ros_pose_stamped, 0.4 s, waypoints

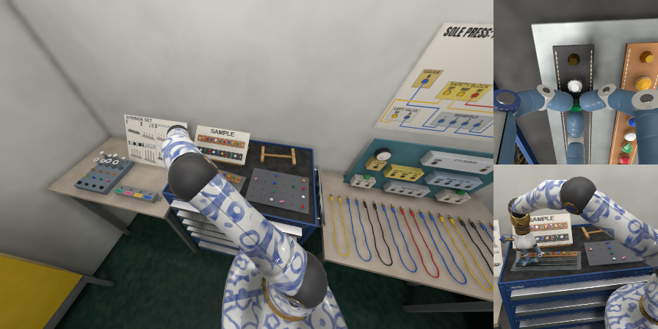R 530 299 986, 0 0 -100, 46 -89 0, 10, tips 0 -12 133, 11 7 132, -12 7 132. Base. Camera 18 138 1604, 66 -11 -74, -17 -99 0
pose: {position: {x: 0.5302, y: 0.2995, z: 0.9862}, orientation: {x: 0.972, y: 0.237, z: 0.001, w: 0.001}}
gripper: {position: 0.0100}
thumb: {thumb_x: 0.0000, thumb_y: -0.0120, thumb_z: 0.1326}
index: {index_x: 0.0113, index_y: 0.0067, index_z: 0.1325}
middle: {middle_x: -0.0120, middle_y: 0.0069, middle_z: 0.1321}
base: {forward: 0.0000, left: 0.0000, turn_left: 0.000}

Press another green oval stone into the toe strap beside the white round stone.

pose: {position: {x: 0.5302, y: 0.2995, z: 0.9863}, orientation: {x: 0.972, y: 0.237, z: 0.001, w: 0.001}}
gripper: {position: 0.0171}
thumb: {thumb_x: 0.0000, thumb_y: -0.0166, thumb_z: 0.1323}
index: {index_x: 0.0151, index_y: 0.0085, index_z: 0.1326}
middle: {middle_x: -0.0158, middle_y: 0.0088, middle_z: 0.1321}
base: {forward: 0.0001, left: -0.0002, turn_left: 0.000}
